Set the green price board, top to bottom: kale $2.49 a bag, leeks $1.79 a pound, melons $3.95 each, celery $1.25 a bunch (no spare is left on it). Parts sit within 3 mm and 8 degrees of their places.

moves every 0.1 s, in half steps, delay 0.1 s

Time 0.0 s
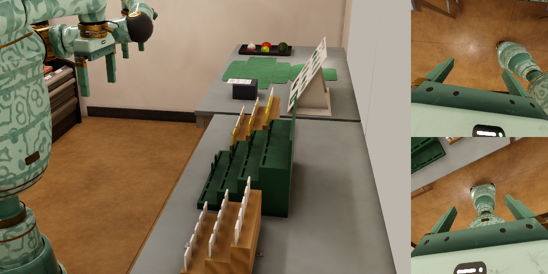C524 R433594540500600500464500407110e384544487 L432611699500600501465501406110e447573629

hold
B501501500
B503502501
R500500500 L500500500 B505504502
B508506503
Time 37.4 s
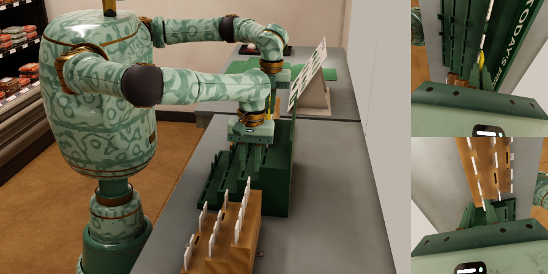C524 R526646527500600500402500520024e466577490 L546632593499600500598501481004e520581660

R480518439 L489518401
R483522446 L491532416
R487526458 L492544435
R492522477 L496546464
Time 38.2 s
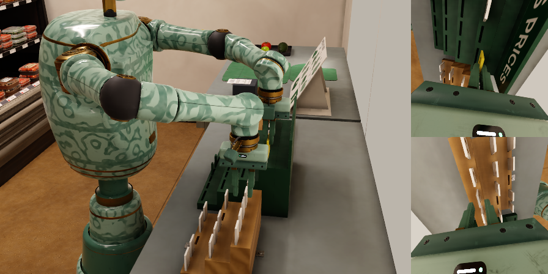C524 R521655511499600500402499520024e457581483 L543645567500600500598500481004e511588632

L501500502
R498498501
hold
hold
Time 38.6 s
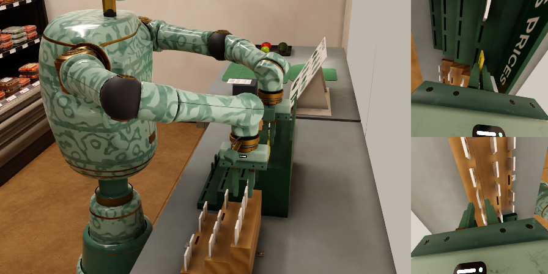C524 R521655511499600500402499520024e457581483 L543645567500600500598500481004e511588632

L492502502
R500500500 L486504502501500502500e502512508
R500510500499500498500 L487504502
R498520501 L491506500
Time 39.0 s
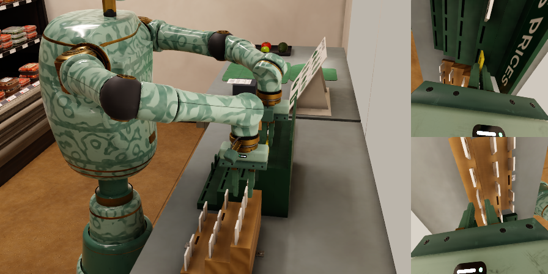C524 R521655511499600500402499520024e457581483 L542646567499600500598501481004e512589633

R498528501 L494508501
R500530500 L496508502
R500522500 L498510501
R498514501 L500510500
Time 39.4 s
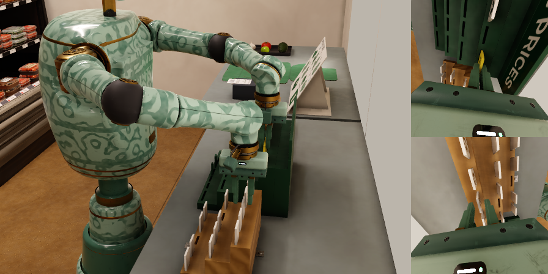C524 R521660511500600500402500520024e458583483 L540648567499600500598501481004e512591633

R498506501 L500512500
R498502501500500500476 L500514500
L500512500
L498506501
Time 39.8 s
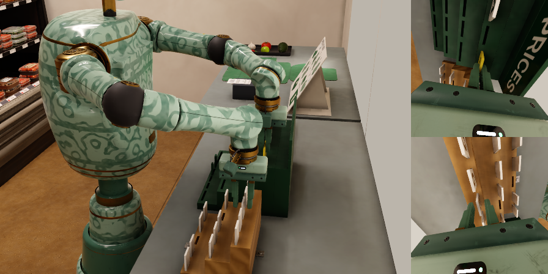C524 R521662511500600500402500520023e458584483 L540650567499600500598501481004e512592633

L498502501
hold
hold
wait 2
R500494500 L500500500500500500520
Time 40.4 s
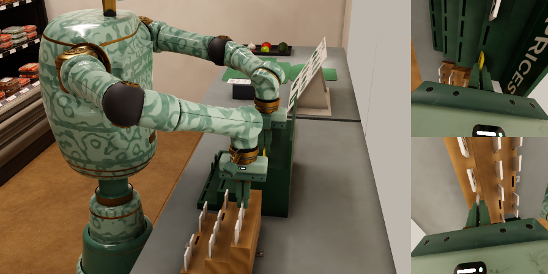C524 R521662511500600500402500520004e458584483 L540651567499600500598501481004e512593633

R500490500
R498480501 L498494501
R498470501 L499486503
R498456501 L500472504
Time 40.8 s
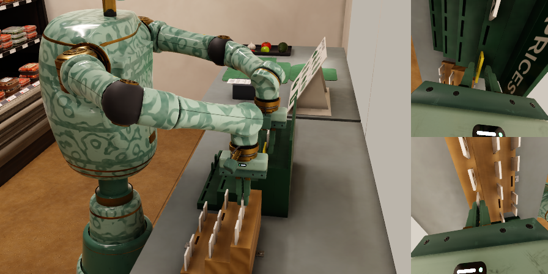C524 R521659511500600500402500520004e458583483 L540651567499600500598501481024e512593633

R500446500 L497460508
R501438502 L498450528
R500436504 L499450554
R505442520 L498466580
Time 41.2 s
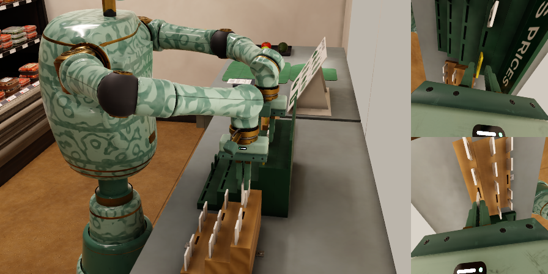C524 R521648511500600500402500520004e456578483 L540642571499600500598501481024e514588637

R510450535 L498484598
R516462548 L497500605
R517472554 L495512606e513518611
R518478558 L495520606
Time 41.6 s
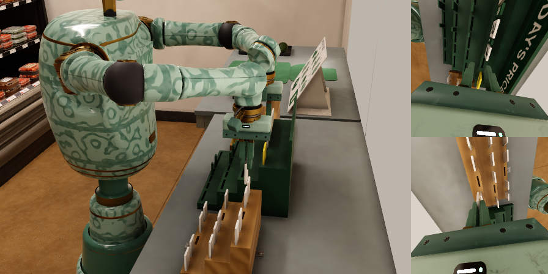C524 R524638519500600500402500520004e459573485 L540639592500600499598500481024e520585658

R519480559 L497522605500500500500
R519484559 L497524605
R519488559 L497524605
R517490560 L496524604
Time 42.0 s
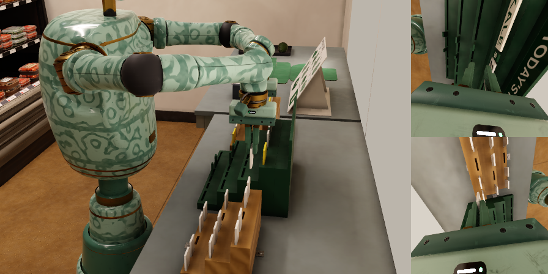C524 R528634532500600500402500520004e467571491 L539644614500600499598500481024e520589681

R517490560 L496524604
R520490561 L494524605
R520492561 L496522604
R517492560 L496522604
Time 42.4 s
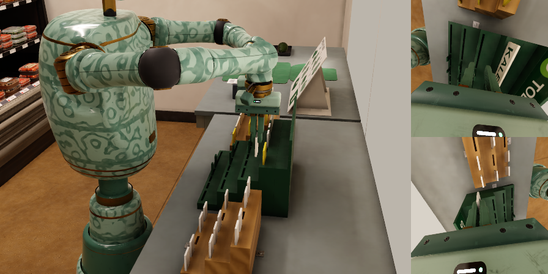C524 R533632545500600500402500520004e475570499 L538649637500600499598500481024e513591702

R517492560 L495522602
R519494559 L495522602
R520494561 L496522604
R520494561 L498522603
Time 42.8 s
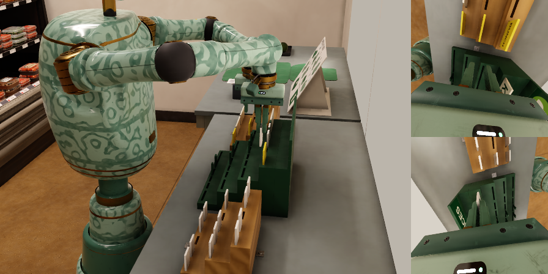C524 R537631558500600500402500520004e482569509 L538654659500600499598500481024e502592719

R520496561 L497522601
R517502560 L495522602
R517506560 L496522604
R518512558 L496522604
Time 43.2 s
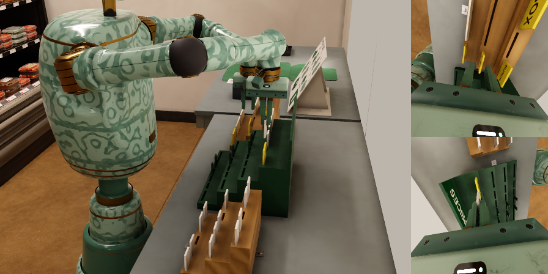C524 R542631571500600499402500520004e489570521 L537659681500600499598500481024e489591732

R518522553 L495522602
R513540536 L497522601
R505552515 L497524601
R500550504 L496524599
